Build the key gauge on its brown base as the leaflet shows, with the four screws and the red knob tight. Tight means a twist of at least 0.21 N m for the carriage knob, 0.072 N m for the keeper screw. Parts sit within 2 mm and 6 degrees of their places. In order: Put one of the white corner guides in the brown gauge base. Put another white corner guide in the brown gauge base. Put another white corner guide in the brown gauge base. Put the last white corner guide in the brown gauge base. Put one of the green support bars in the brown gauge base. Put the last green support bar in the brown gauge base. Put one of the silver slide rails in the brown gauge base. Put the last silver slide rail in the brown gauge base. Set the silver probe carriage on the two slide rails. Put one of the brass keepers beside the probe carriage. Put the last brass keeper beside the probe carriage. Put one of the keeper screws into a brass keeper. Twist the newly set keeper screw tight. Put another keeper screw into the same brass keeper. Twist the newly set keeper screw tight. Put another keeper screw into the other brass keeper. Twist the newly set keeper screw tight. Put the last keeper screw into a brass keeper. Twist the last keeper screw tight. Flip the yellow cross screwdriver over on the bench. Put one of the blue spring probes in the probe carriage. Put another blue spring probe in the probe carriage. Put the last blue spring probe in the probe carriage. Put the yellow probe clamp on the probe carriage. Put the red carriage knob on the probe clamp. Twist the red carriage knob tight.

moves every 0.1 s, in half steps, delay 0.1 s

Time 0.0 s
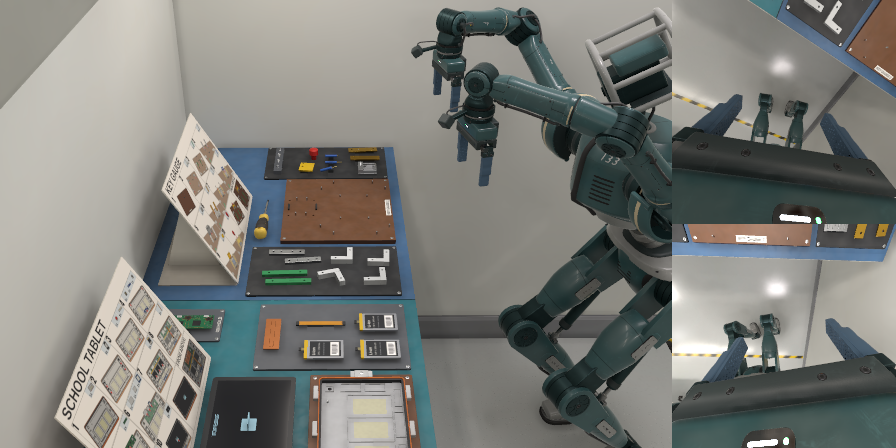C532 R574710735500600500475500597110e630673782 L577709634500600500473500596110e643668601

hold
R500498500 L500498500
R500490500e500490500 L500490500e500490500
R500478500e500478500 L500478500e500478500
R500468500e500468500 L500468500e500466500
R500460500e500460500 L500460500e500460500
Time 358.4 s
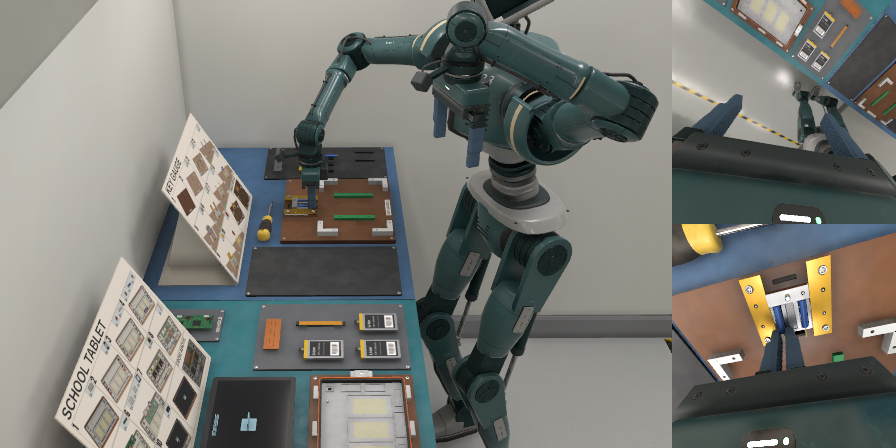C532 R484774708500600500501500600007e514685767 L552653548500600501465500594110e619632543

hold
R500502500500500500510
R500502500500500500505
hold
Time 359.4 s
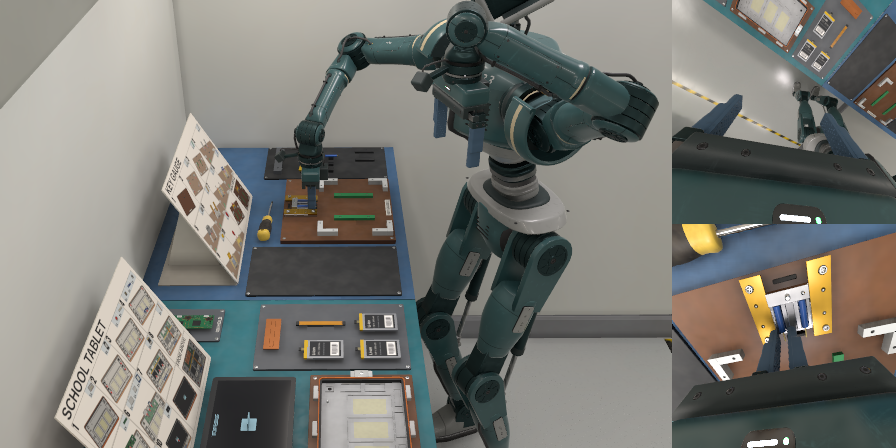C532 R484773708500600500501500600012e515685767 L552653548500600501465500594110e619632543

R504442522
R511456555
R518482586
R521496602500502500500
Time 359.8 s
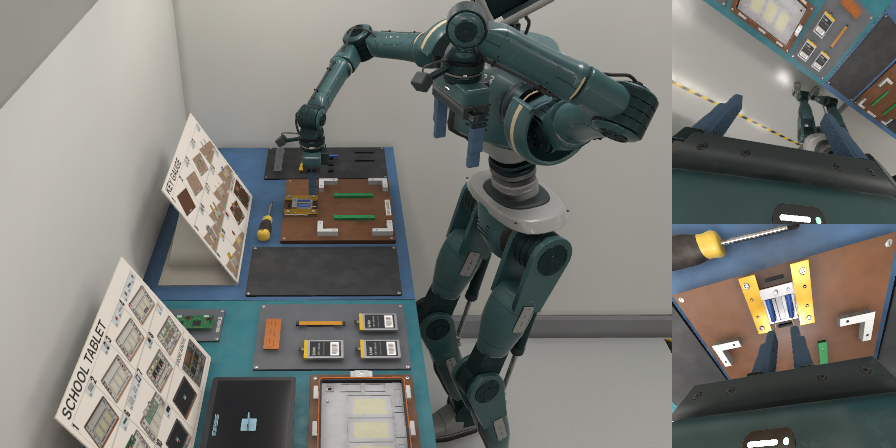C532 R485763713500600500501500600020e519681774 L552653548500600501465499594110e619632543

R521498602
R523500600
R523500602
R523500602
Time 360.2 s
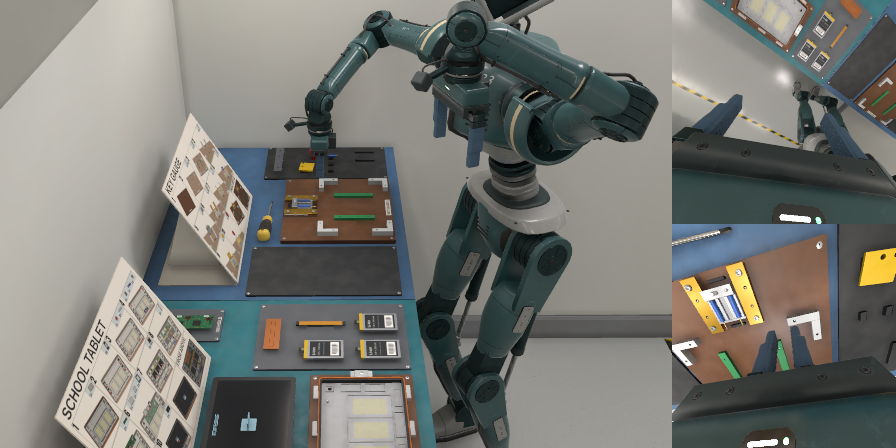C532 R490763735500600499502501600020e534675786 L552653548500600501465499594110e619632543

R521500604502502498500
R521500602
R523500602
R523500604e555480517
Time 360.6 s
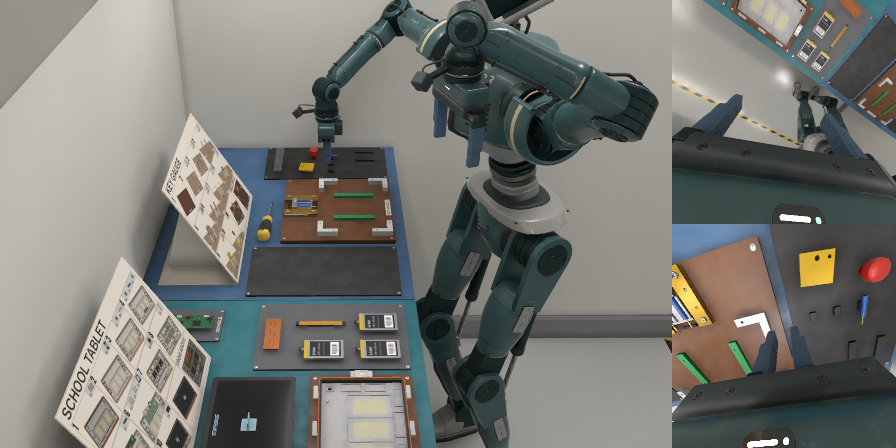C532 R494763757500600500503500600020e547668792 L552653548500600501465499594110e619632543

R521500600
R521502600
R522508592
R514522568
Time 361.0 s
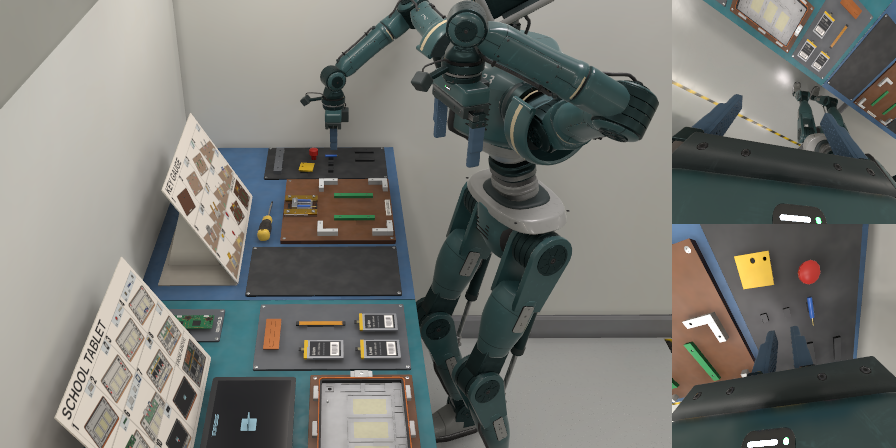C532 R499763778500600500503500600020e558664794 L552653548500600501465500594110e619632543

R507536533
R501532512
R502520502
R500508500
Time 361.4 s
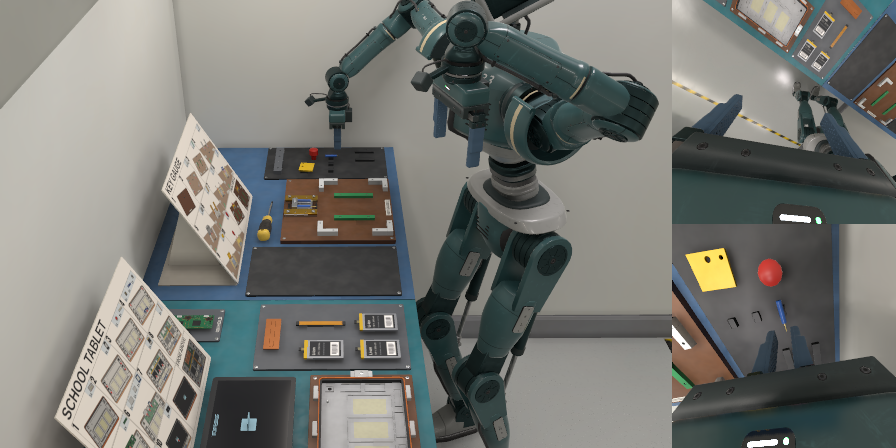C532 R501769788500600500503500600020e557664794 L552653548500600501465500594110e619632543

R500504498
hold
hold
R500500500
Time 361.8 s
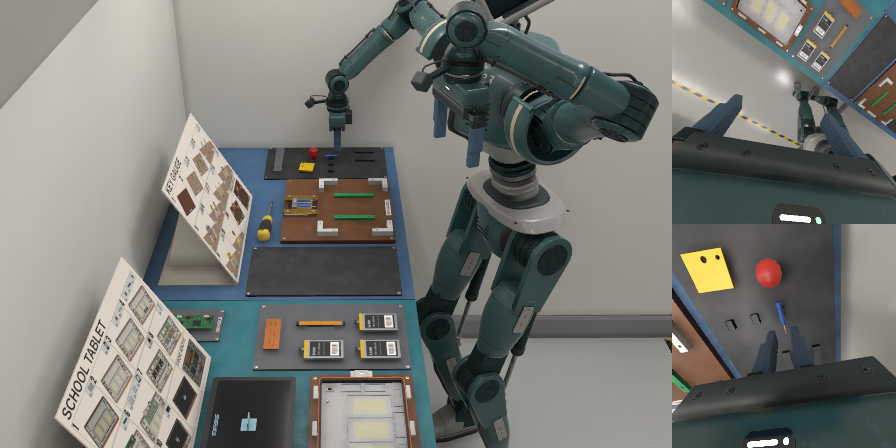C532 R501770788500600500503500600020e556665794 L552653548500600501465500594110e619632543

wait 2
R500510500
R502522500500496500500
R502528500
R502528502
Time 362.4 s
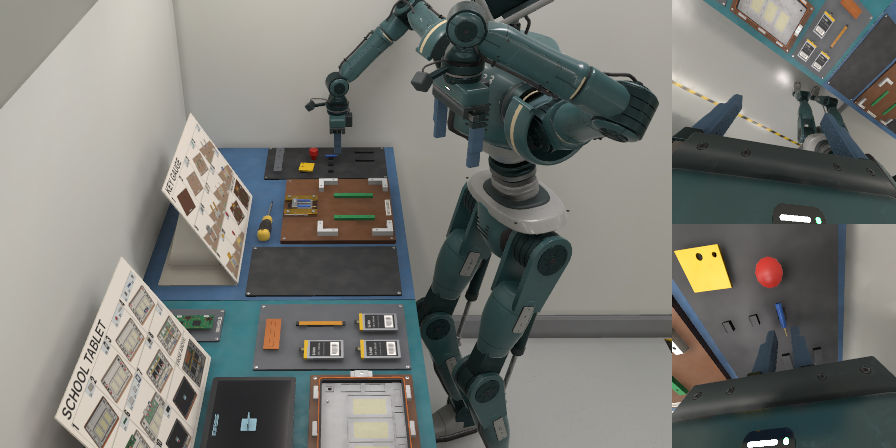C532 R501773788500600500501500600020e555665794 L552653548500600501465500594110e619632543

R500520500
R500510500
hold
hold
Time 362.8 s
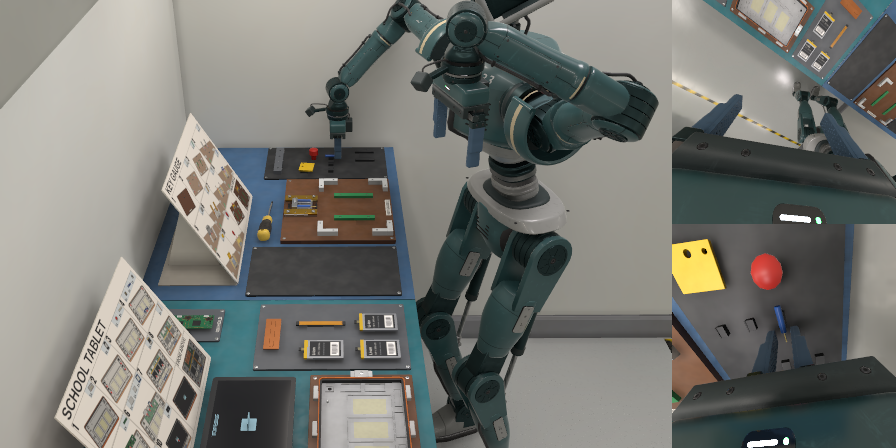C532 R502777788500600500501500600020e552667793 L552653548500600501465500594110e619632543

R500500500500500500480
hold
hold
hold
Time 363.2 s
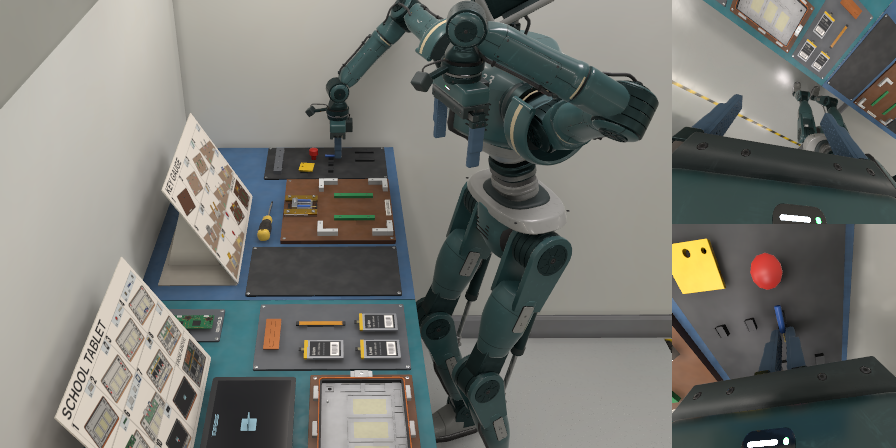C532 R502777788500600500501500600008e552667793 L552653548500600501465500594110e619632543

hold
hold
R500488502
R500474500
R498450498
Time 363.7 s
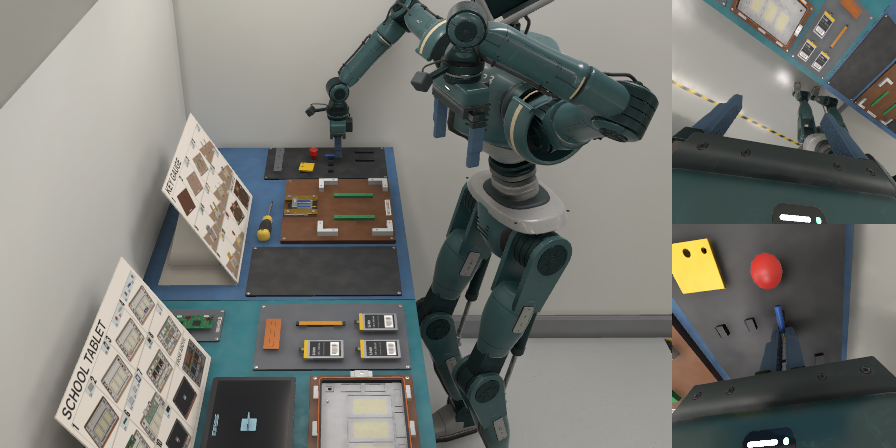C532 R502776788500600500501500600007e553667793 L552653548500600501465500594110e619632543

R497436488
R490446457
R481468422
R477486402
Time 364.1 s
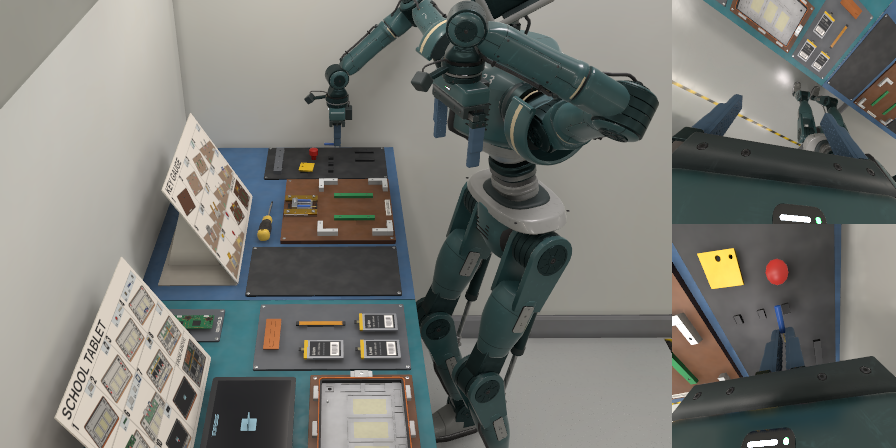C532 R501765784500600500502500600007e558663794 L553653548500600501465500594110e619632543

R477496398
R477502398
R475502397
R477500398
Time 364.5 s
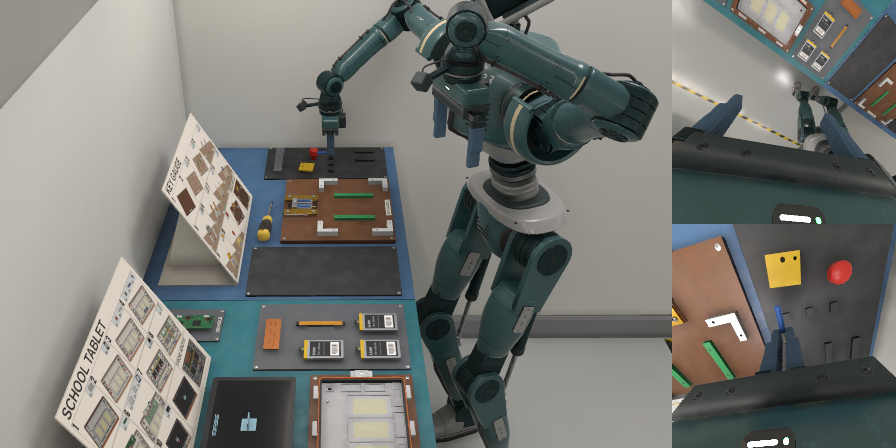C532 R496763763500600501501499600007e550667792 L552653548500600501465500594110e619632543

R477500398
R477500396498500502500
R475500397
R475500397e429526458
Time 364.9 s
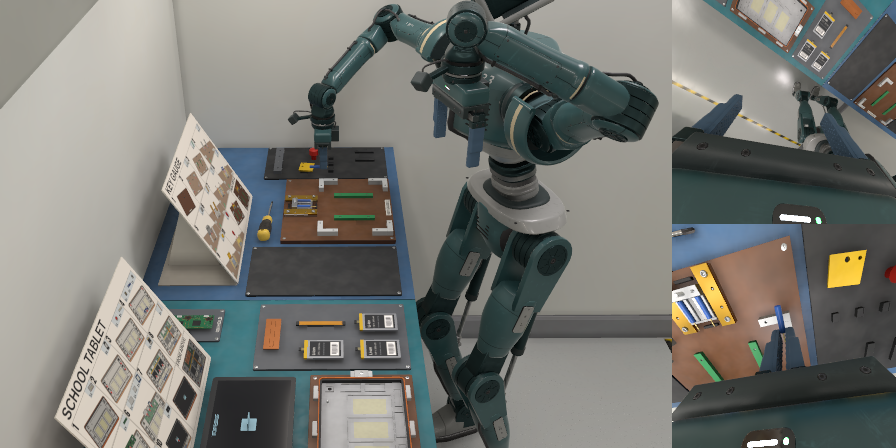C532 R491763742500600500501500600007e538673788 L552653548500600501465500594110e619632543

R477502400
R477504400
R480512408
R486526436
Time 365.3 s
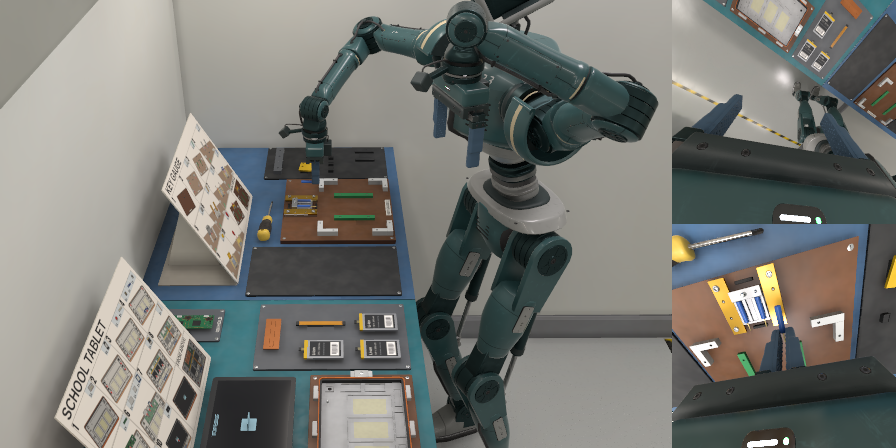C532 R486763720500600500501500600007e523679778 L552653548500600501465500594110e619632543

R495538471
R499534492
R500522498
R500510500
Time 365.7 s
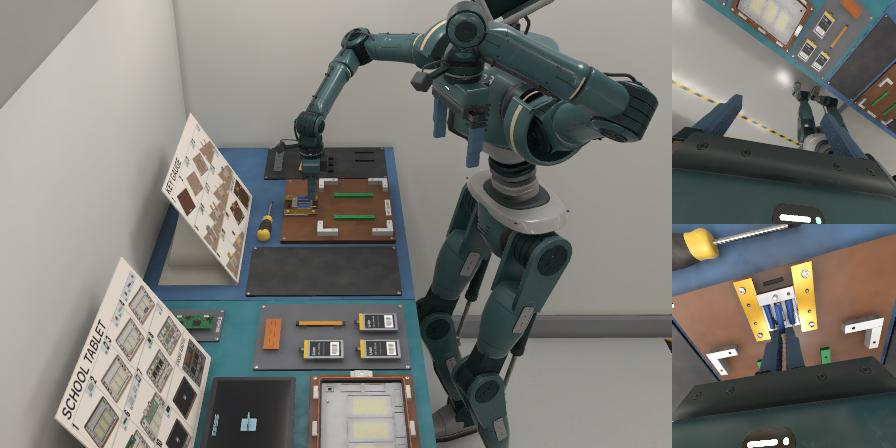C532 R484770711500600500501500600007e517684771 L552653548500600501465500594110e619632543

hold
hold
hold
hold
R504504502
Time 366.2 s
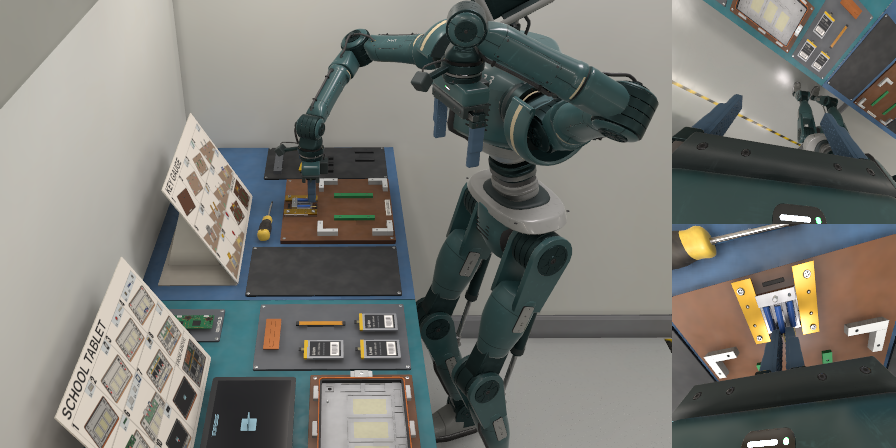C532 R484771711500600500501500600007e517684770 L552653548500600501465500594110e619632543

R506508503
R504508502
R498506502
R494504501
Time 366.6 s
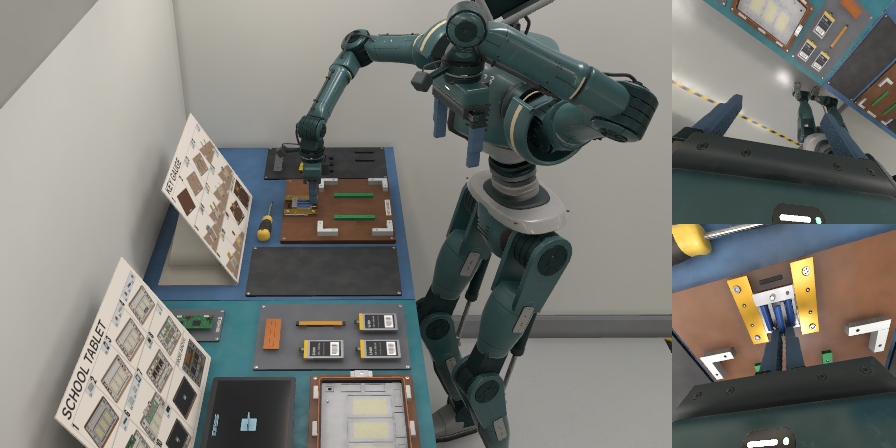C532 R484772712500600500501500600007e517684771 L552653548500600501465500594110e619632543

hold
hold
hold
R498500498500500500510
R498500500500500500505
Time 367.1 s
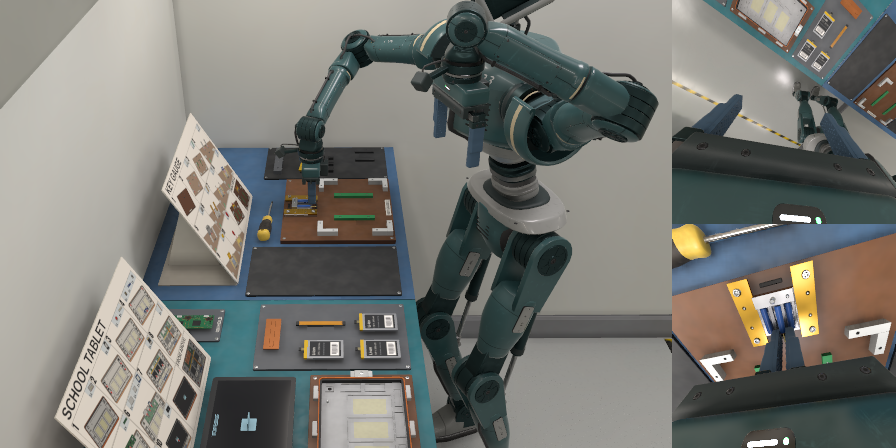C532 R484773712500600500501500600007e517685770 L552653548500600501465500594110e619632543

hold
hold
hold
hold
R500488500
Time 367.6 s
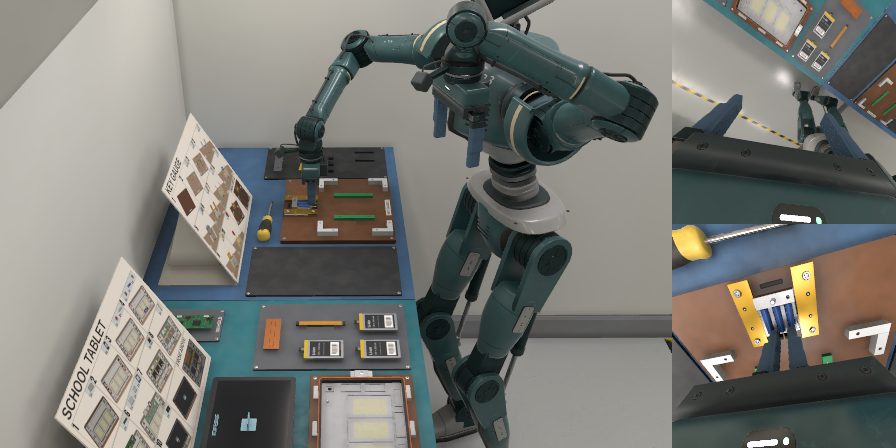C532 R483773712500600500501500600012e517685770 L552653548500600501465500594110e619632543

R500476502500500500540
R499462514500502500540
R499456532500502498540
R495468562500502500536
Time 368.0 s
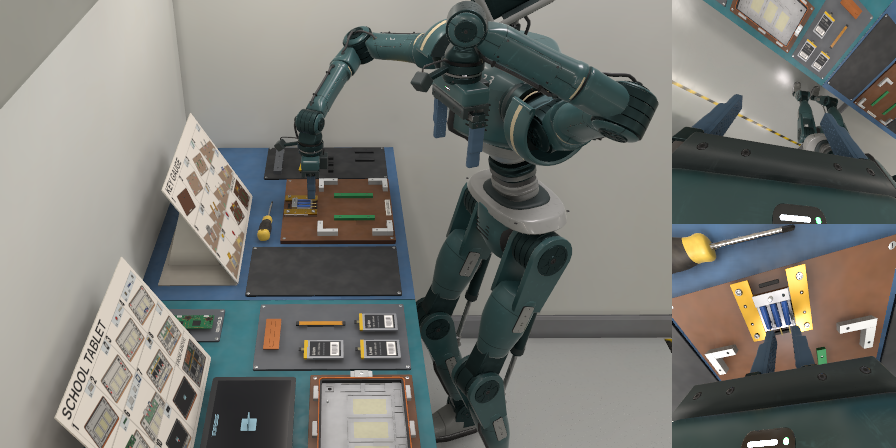C532 R483767714500600500502500600027e518683772 L552653548500600501465500594110e619632543

R492486588500504500500
R493498602
R493500602500504500500
R493500602502504500500
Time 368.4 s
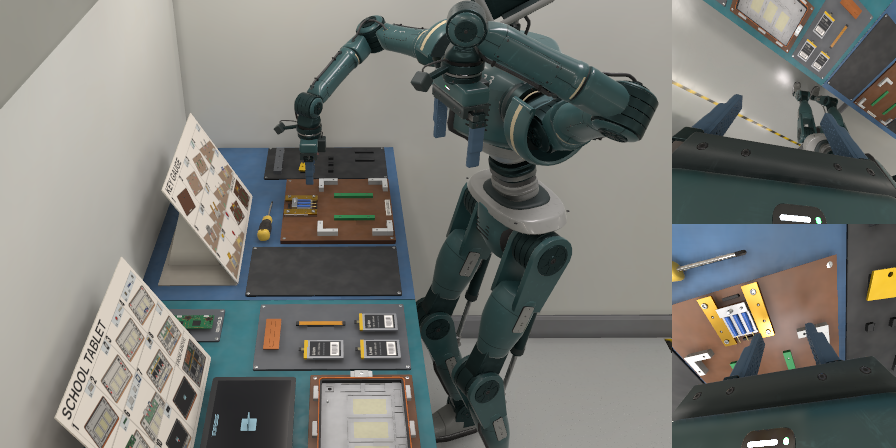C532 R482764732500600500504500600058e527678781 L552653548500600501465500594110e619632543

R493500602502504500500
R493500602500504500500
R493500602500504500500
R493504600500504500500
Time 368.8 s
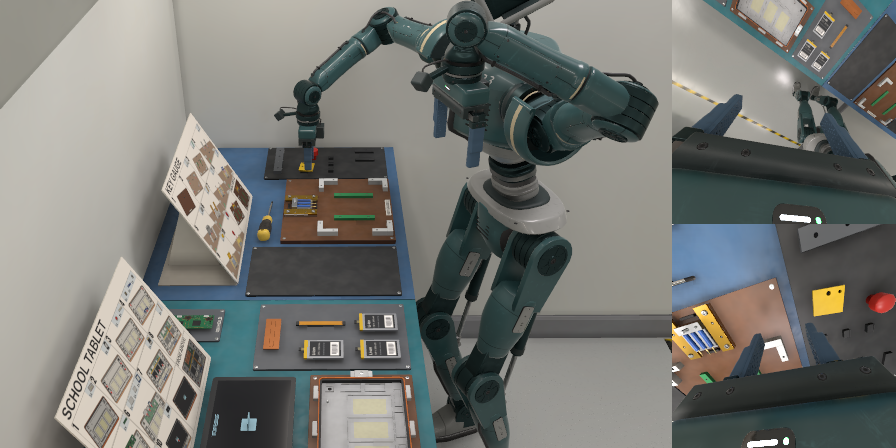C532 R480764753500600500507500600058e537674787 L552653548500600501465499594110e619632543

R494510594500504500500
R494524564
R497534532
R499532508502500500500
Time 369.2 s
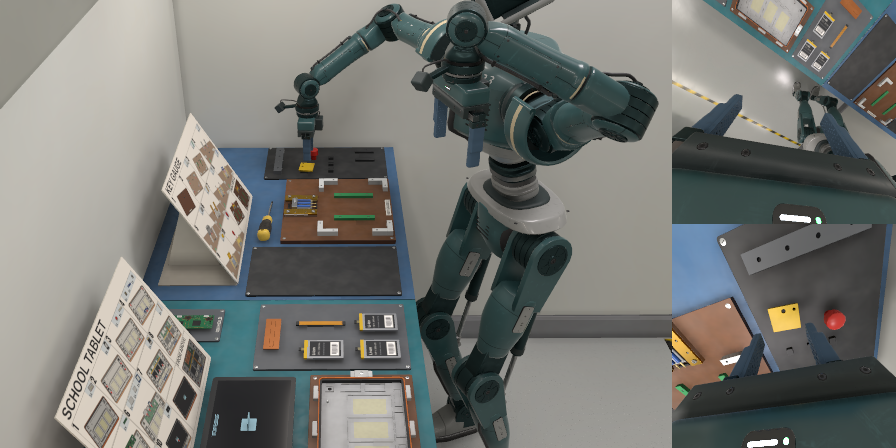C532 R479767770500600499509501600058e540672789 L552653548500600501465500594110e619632543

R502520502
R500508500
R500502500
hold
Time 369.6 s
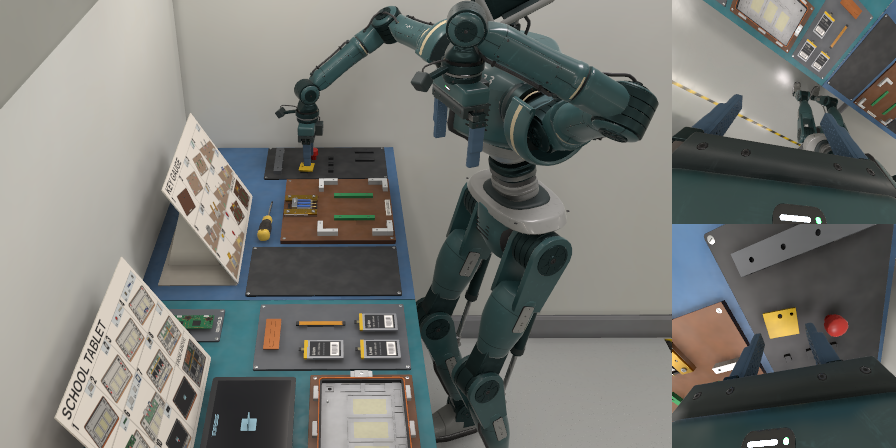C532 R479771770500600500509500600058e539674788 L552653548500600501465500594110e619632543

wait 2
R500510498500504500500
R500520496500506500500
R500528498500506500500
R500526500
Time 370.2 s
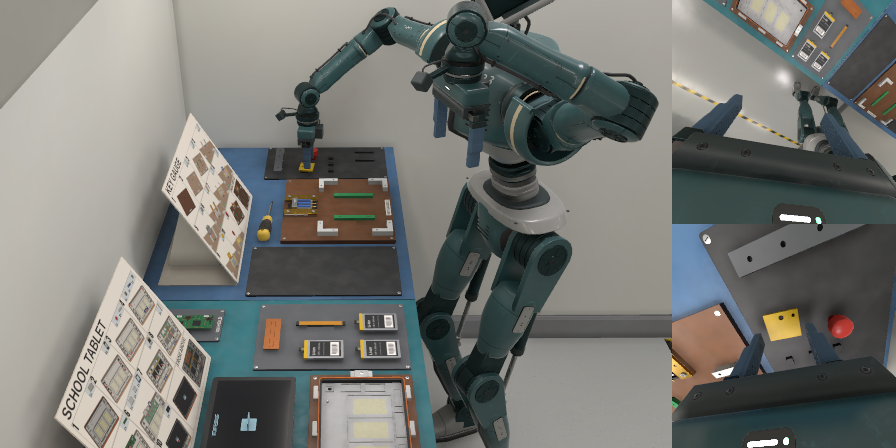C532 R479773770500600500512500599058e538674787 L552653548500600501465500594110e619632543

R500520500
R498510500
hold
hold
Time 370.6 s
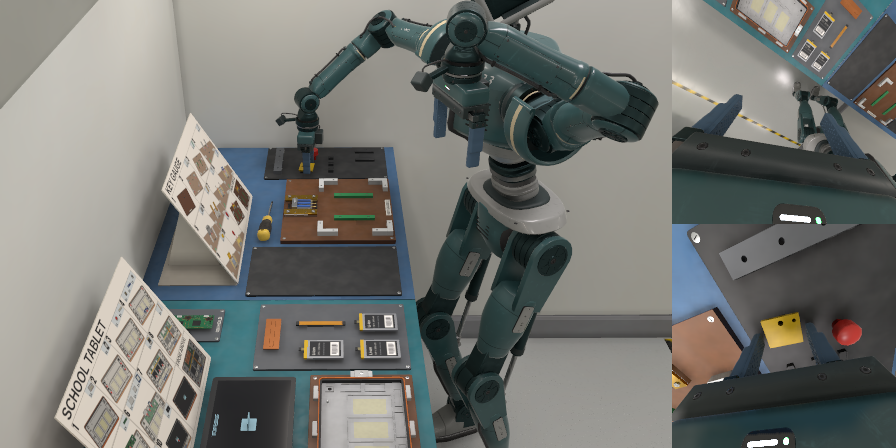C532 R479777770500600500513500599058e536676786 L552653548500600501465500594110e619632543

R502500498500500498460
R502500498500500498460
R500500500500500500460
R498500500500500502460
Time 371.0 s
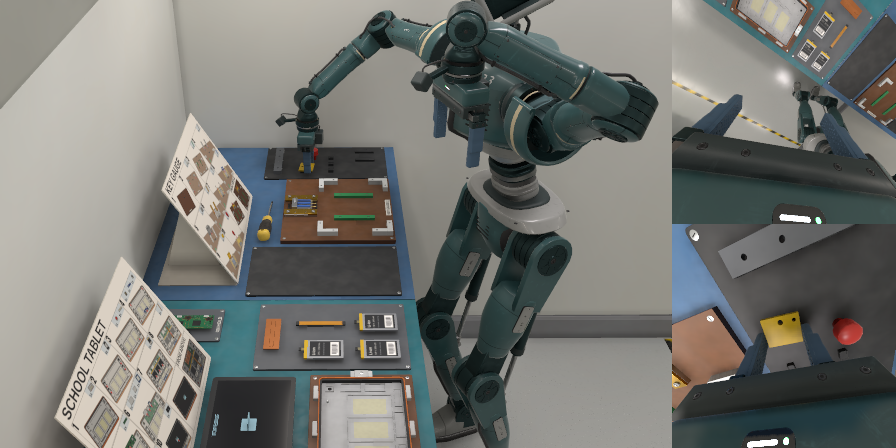C532 R479777770501600500513500599048e536676786 L552653548500600501465500594110e619632543

R500500500500500500490
R500500500500500500490
R500500500500500500490
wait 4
R500488500
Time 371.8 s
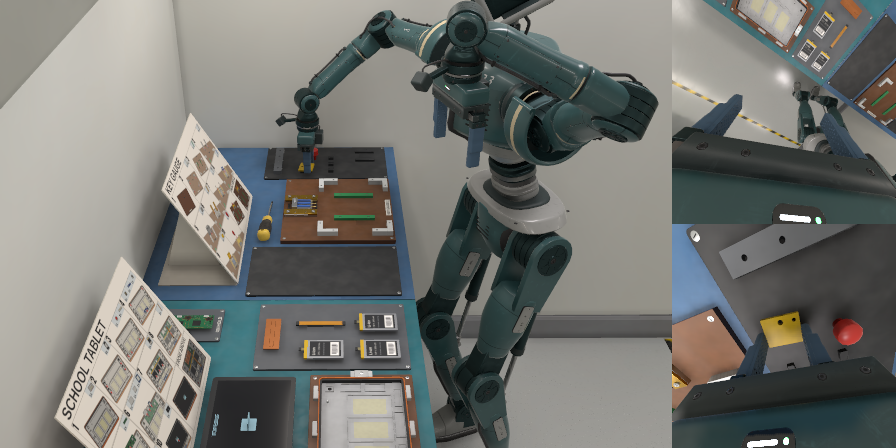C532 R479777770500600500513500599047e536676786 L552653548500600501465500594110e619632543

R500474500
R498450498
R499436488
R496446455500498500500
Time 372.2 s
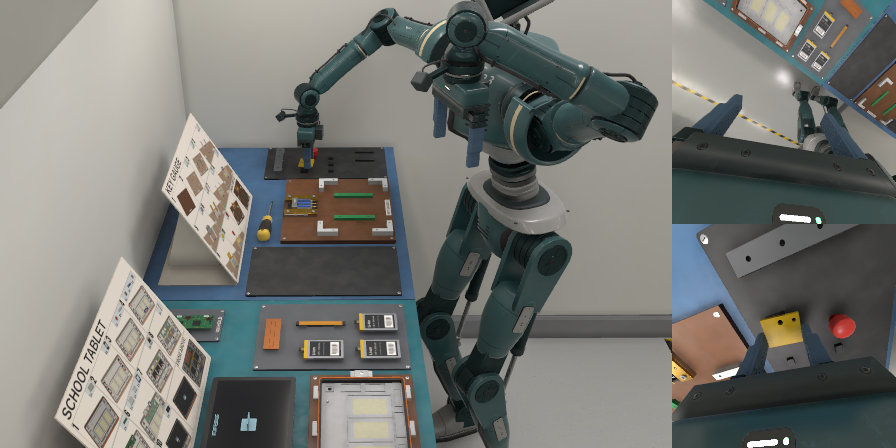C532 R479772770500600500513500599047e538674788 L552653548500600501465500594110e619632543

R495468419500496500500
R495488401500494500500
R495496395500494500500e456512478
R495500395500494500500
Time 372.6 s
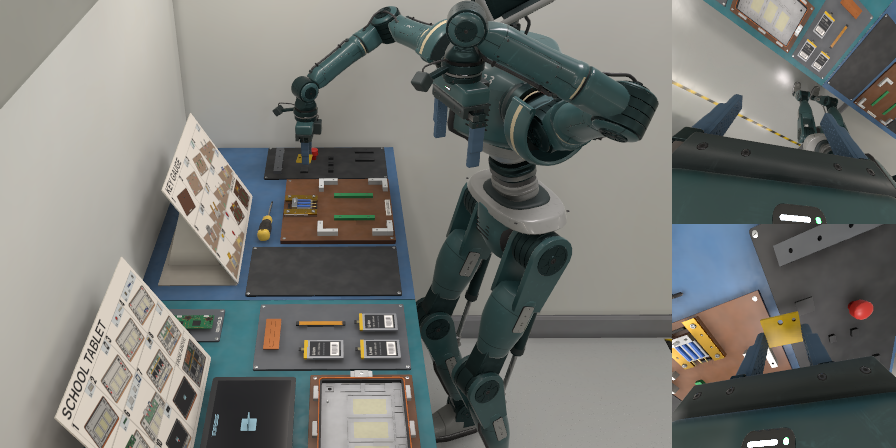C532 R479764755500600500511500599047e537674787 L552653548500600501465500594110e619632543

R493500395498494500500
R497502397498494498500
R495500397498494500500
R495500399500494500500
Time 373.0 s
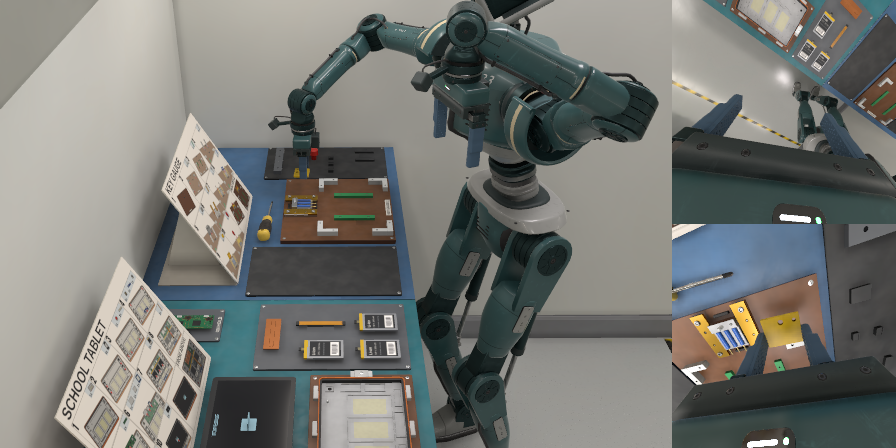C532 R478764733500600500506500600047e526677780 L552653548500600501465500594110e619632543

R494504405500494500500
R496514427500494500500
R498522456
R500522480
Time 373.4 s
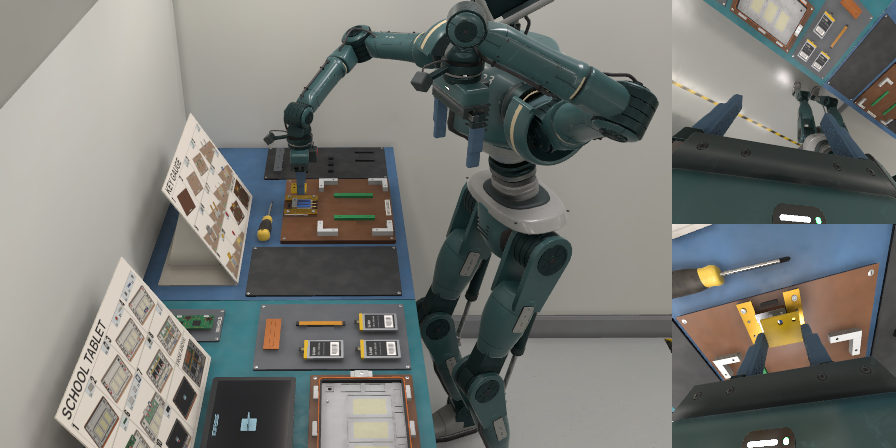C532 R476765714501600500502500600047e516682770 L552653548500600501465500594110e619632543

R501516492
R500510500
hold
hold
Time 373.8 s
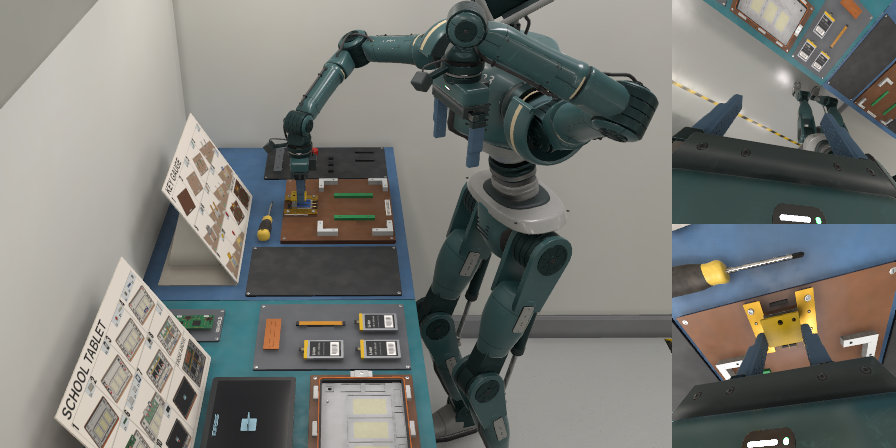C532 R476768711500600500502500600047e515684768 L552653548500600501465500594110e619632543

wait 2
R502504500e498494500
R504506500500498500500
R502508498
R502510500
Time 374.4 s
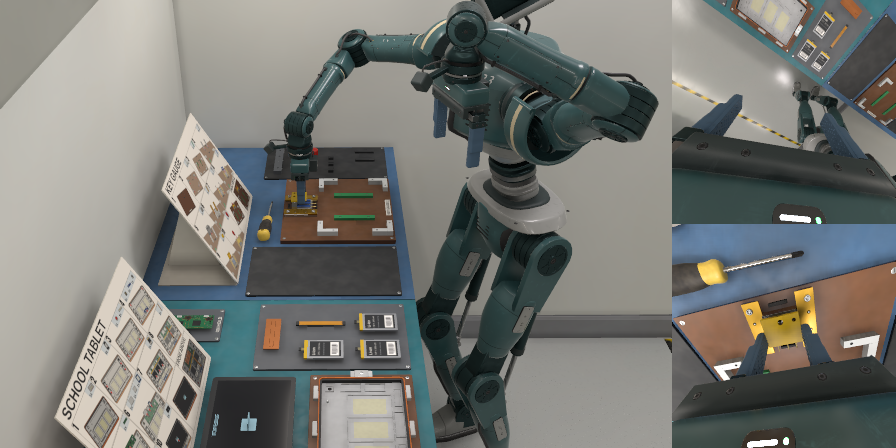C532 R477769712500600500501500600047e515683768 L552653548500600501465500594110e619632543

R500512500
R500510500
R500510500
R500510500
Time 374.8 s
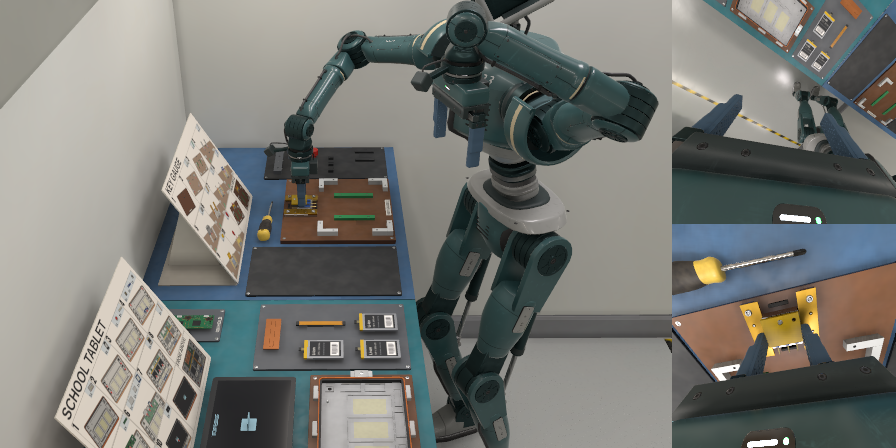C532 R477771711500600500501500600047e514684767 L552653548500600501465500594110e619632543

R500506500
hold
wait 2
R502500500
hold
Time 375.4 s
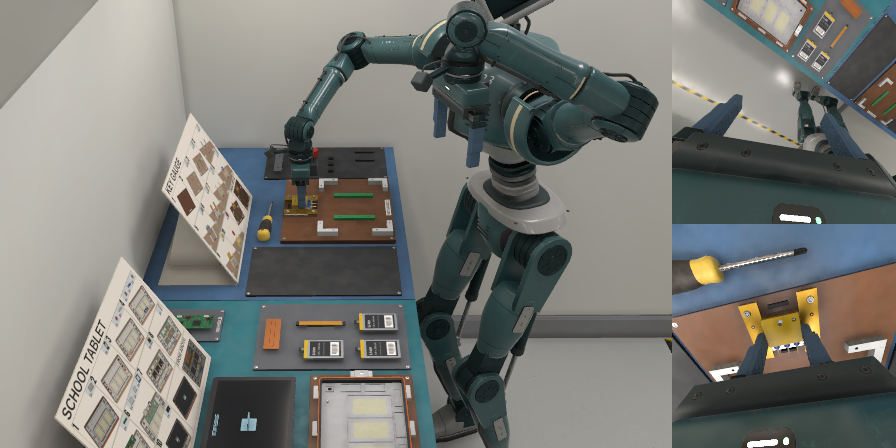C532 R477773711500600500501500600047e514685767 L552653548500600501465500594110e619632543

R502500500
hold
R502500500500500500510
R500500500500500500506
hold
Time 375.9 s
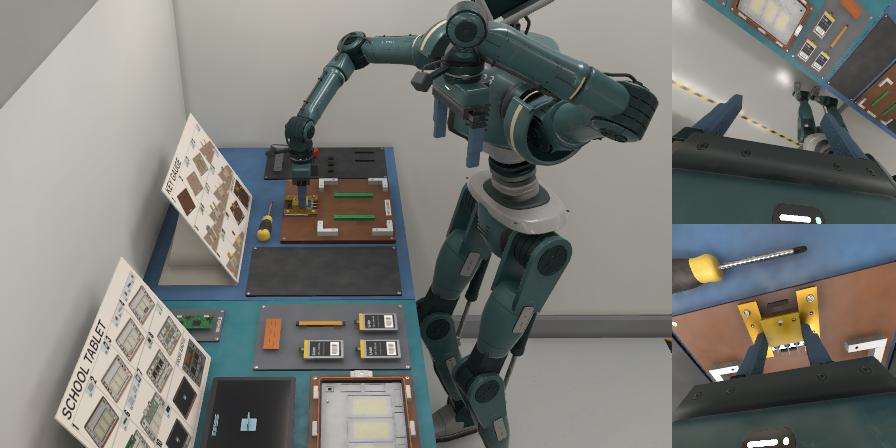C532 R477773711500600500501500600051e514685767 L552653548500600501465500594110e619632543

hold
hold
hold
R500486500
R500470502500500500489
